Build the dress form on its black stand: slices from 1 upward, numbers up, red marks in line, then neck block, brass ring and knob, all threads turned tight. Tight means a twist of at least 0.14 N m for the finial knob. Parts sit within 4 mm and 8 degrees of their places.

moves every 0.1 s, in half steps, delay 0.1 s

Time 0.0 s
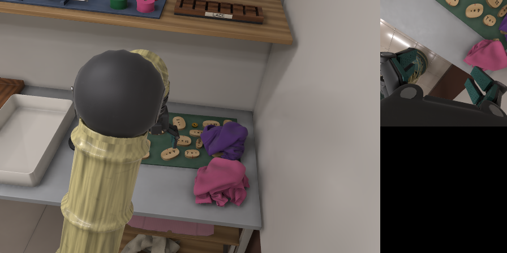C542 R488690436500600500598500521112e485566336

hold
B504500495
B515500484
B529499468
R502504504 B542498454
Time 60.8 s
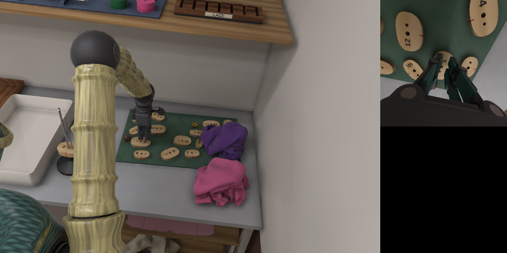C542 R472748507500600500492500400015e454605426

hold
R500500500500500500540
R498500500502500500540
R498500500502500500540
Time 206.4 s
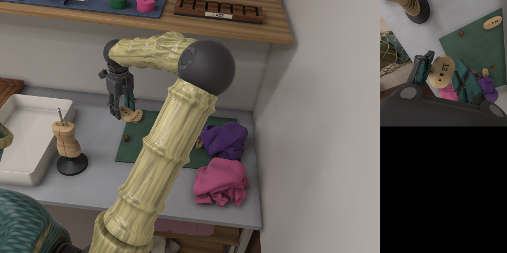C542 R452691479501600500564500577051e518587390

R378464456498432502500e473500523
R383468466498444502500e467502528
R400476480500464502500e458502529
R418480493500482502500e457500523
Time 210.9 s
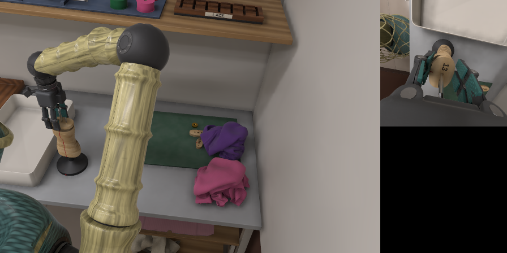C542 R396705474501600499517501599051e484592412

R498508500
hold
hold
R500502500500500500512
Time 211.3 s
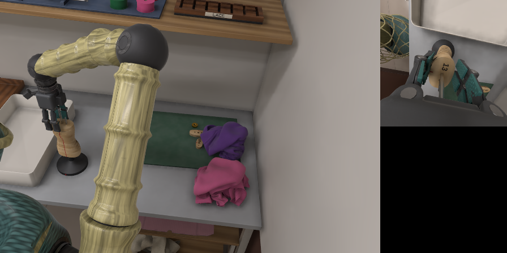C542 R396706474501600499517501599051e483593413

hold
hold
R500500500
hold
hold
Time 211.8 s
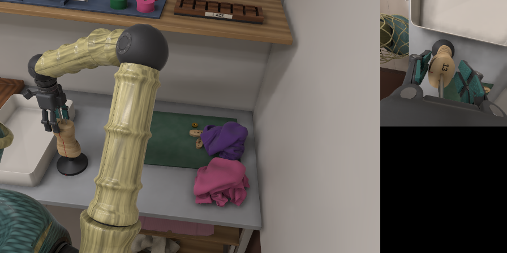C542 R396706474501600499517501599063e484593413

R502498498
R508496497
R525494497
R549488496
R573486498
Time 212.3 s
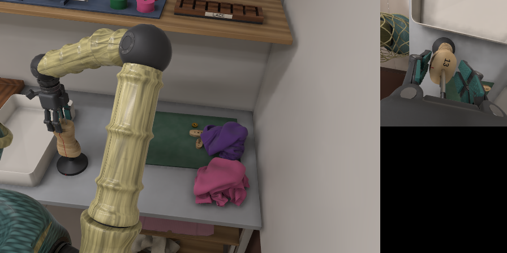C542 R400705473501600499517501599063e486592412

R592488508e577500477
R600498527500506500500e576510485
R599512552500514500500e559518497
R588526573500528500500e535524512
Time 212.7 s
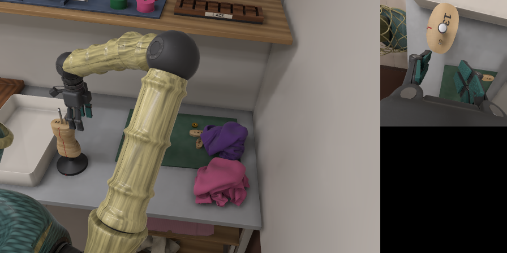C542 R421704477500600500520500598063e501592407

R574536589500542500500e507526527
R565544600500554498500e486528539
R554550605500560498500e473534545
R548552606502562498500e466538550
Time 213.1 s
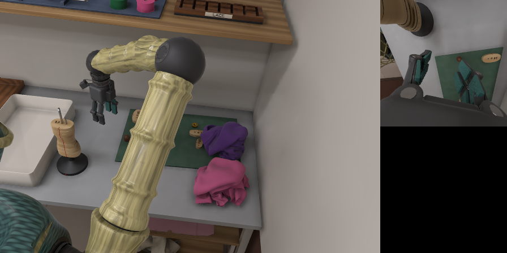C542 R437712497500600499552501586063e505598413

R544556608502562498500
R540556607502562498500
R536560607502562498500
R534560607502564500500e461568560
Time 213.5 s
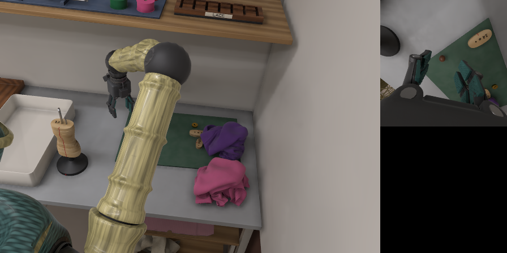C542 R447724520500600499585501553063e497608425

R532564604502564500500e463578560
R531564600502558498500e459582560
R525564597502552498500e459590558
R518558585504540498500
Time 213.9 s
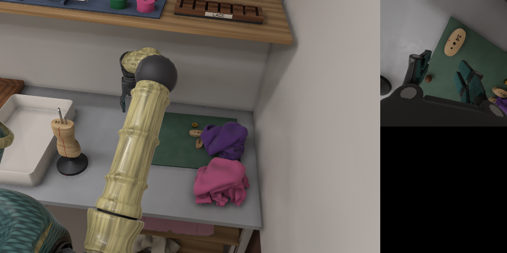C542 R455738542500600498600500510063e489626438

R514550568504524498500
R507534547502512500500
R501522526
R499510512
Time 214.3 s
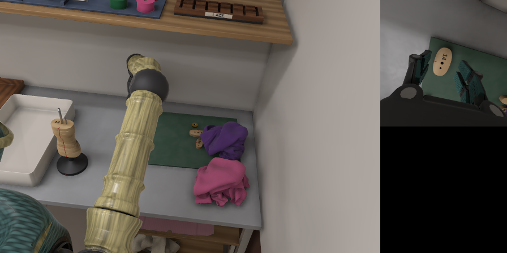C542 R458747555499600499600500493063e483643447

R498502504
hold
hold
hold
R498502500502500500493
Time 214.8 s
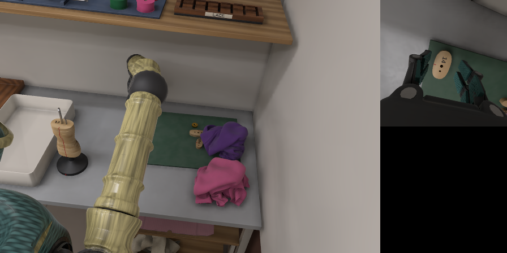C542 R458748556500600499600500494063e483645448

R498508500
R500520500
R500530500
R500534500
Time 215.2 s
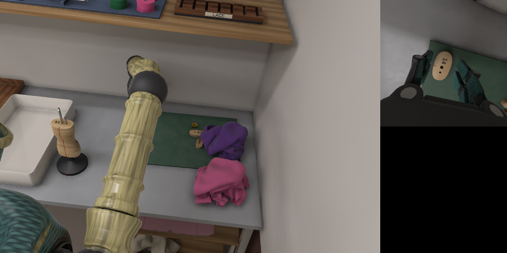C542 R458750556500600500600500494056e483646448

R498532500
R498522500
R500510500
R500502498
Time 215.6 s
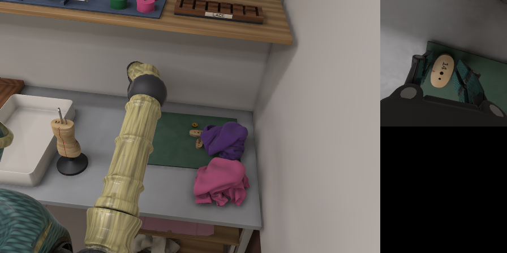C542 R458757556500600500600500494056e482649450

R500500498
R500500500
hold
R500500500500502500480
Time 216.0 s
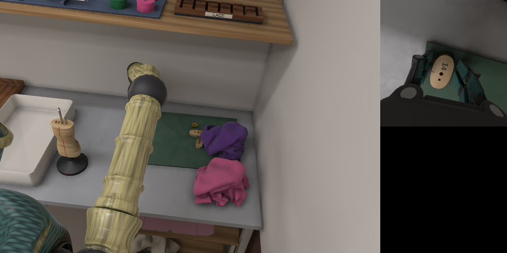C542 R458758556500600500600500494056e482649450

hold
hold
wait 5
R498498500
R498492498
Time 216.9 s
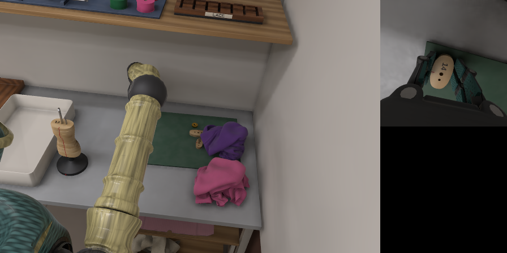C542 R458758556500600500600500493045e482650450

R498482496
R500464486
R497446471500498500500
R492430445498492500500e522420464
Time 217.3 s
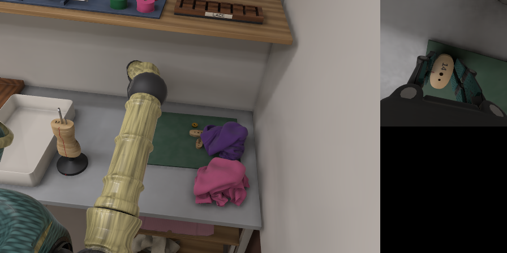C542 R458754555500600500600500493045e483645448

R485424422498484500500e530402453
R480426409498470500500e532400445
R477428401498458500500e535406440
R474434396498450500500e537416438
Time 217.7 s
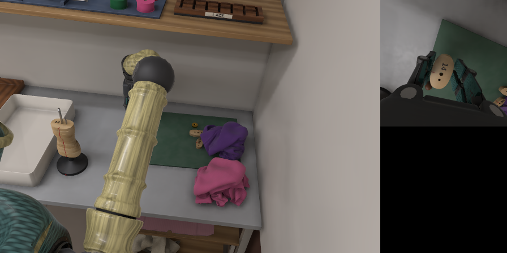C542 R455739540500600501600500506045e488625438

R470436394496446500500e539426438
R468436394496444500500
R466438393498444500500
R462438393498444502500
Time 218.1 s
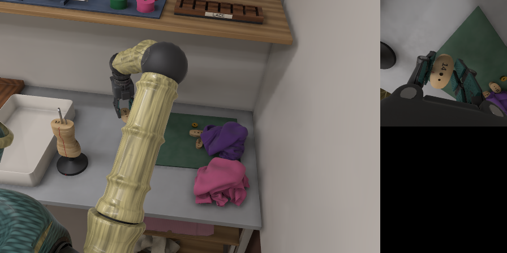C542 R449724517501600501590499544045e496607424

R462438395496444500500e541454440
R459436397496444500500e539460442
R455434400498444500500e534464446
R448428406498446500500e530470449
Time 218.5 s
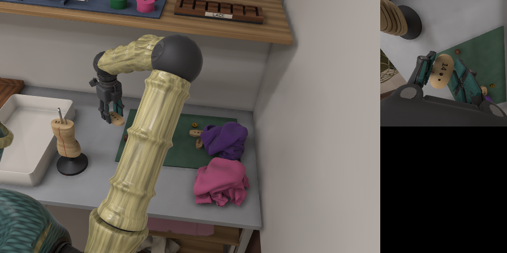C542 R440711494501600500564499577045e504595409

R444424413498446500500
R440422429496452500500
R436420442496462502500
R442432465498476502500
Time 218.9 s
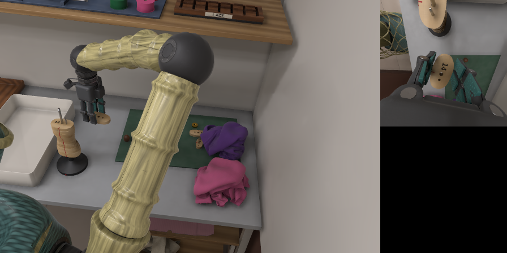C542 R429694475501600501529499596045e508588399

R453444485498488500500
R468466496
R482482502
R494492501
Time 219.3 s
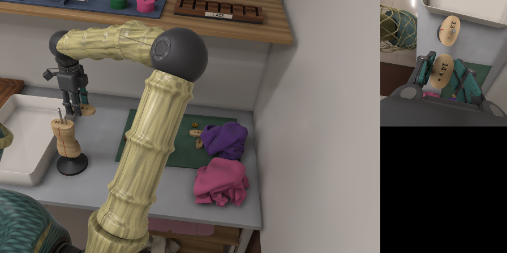C542 R418682470501600499518500598045e504585396

hold
hold
hold
hold
hold
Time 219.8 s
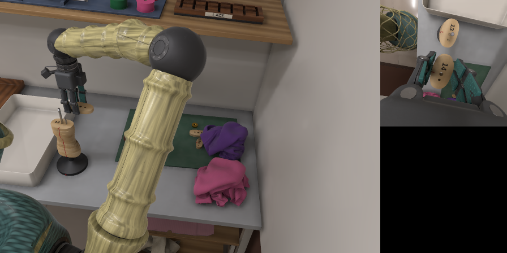C542 R418681470501600499518501598045e503585396

hold
R494500501e503504506
R488500503
R471500505
R451500506
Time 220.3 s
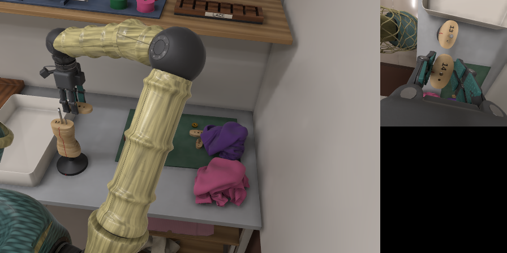C542 R416681471501600499518501598045e503585397

R433500508
R428500512502500500500
R438500511
R453500507
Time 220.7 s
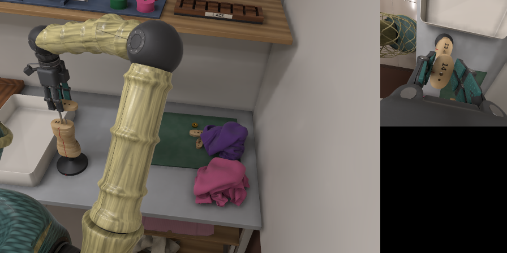C542 R402681473501600499518500598045e492585402

R471506503
R488510503e497508512
R496512502
R500514500
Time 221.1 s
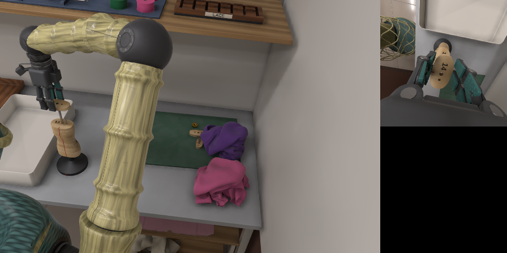C542 R396683474501600500518500598045e486586405

R500514498
R498512498
R500508500
R500506500
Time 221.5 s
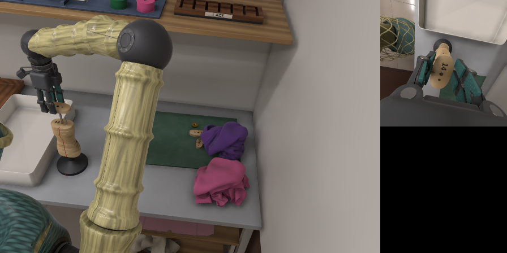C542 R396686474501600500518500598045e486587406

R500504500
hold
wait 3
R500504500
R500510500
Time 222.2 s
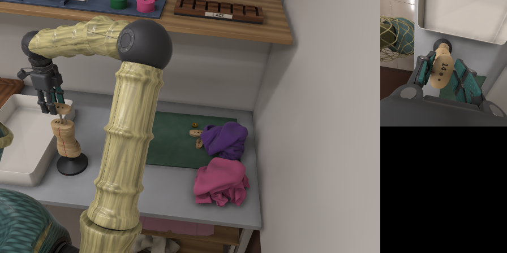C542 R396687474501600500518500598045e486587406

R500522500
R498534498
R498540498
R500538500
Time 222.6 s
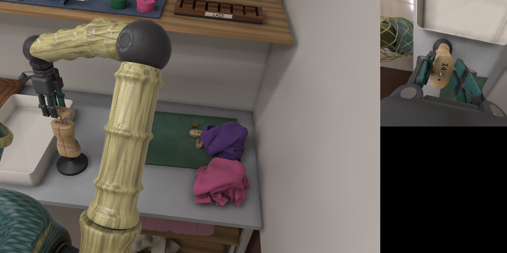C542 R396691474501600500518500598045e485588407

R500536500
R500534500
R500528500
R500520498
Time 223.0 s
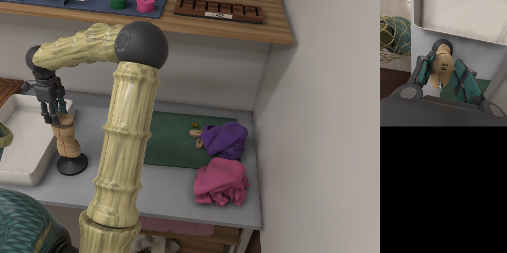C542 R396700474501600500518500598045e483590410

R500512500
R498506500
hold
R500502500
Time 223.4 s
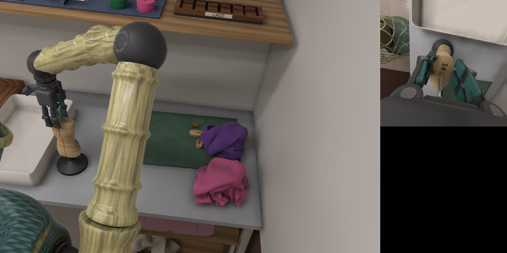C542 R396703474501600500518500598045e483590411

Re507506505
hold
hold
R500502500500500500512
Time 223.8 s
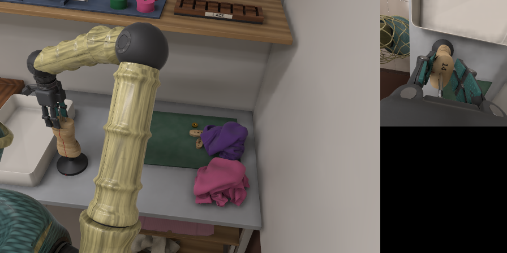C542 R396703474501600500518500598045e484591412

hold
hold
R498500500
hold
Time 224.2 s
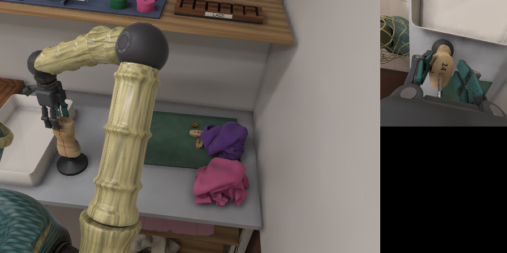C542 R397703474501600500518500598057e484591412

hold
R502500500
R508498499
R517494496
